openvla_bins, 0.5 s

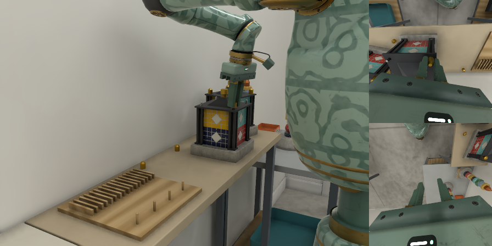R 500 -287 1149, -1 97 26, -94 -9 32, 34. L 148 -61 1032, -10 93 34, -71 17 -68, 16. Base. Camera 379, 0 -97 -25

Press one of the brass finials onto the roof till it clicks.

128 128 128 128 128 128 80 128 135 130 128 128 128 0 128 128 128
